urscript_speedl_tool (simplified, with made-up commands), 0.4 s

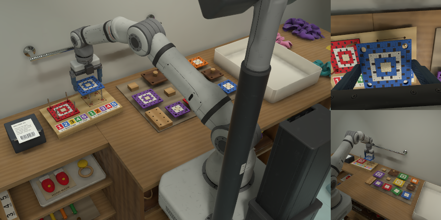R -310 868 1204, -3 100 4, 81 0 59, 103. Base. Camera 994, 1 64 77, 100 -2 0

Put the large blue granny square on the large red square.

speedl(in_tool([0.005, -0.234, 0.004, -0.01, -0.01, -0.05]), a=5)
rq_move(39)
set_base([0.000, 0.000, 0.000])
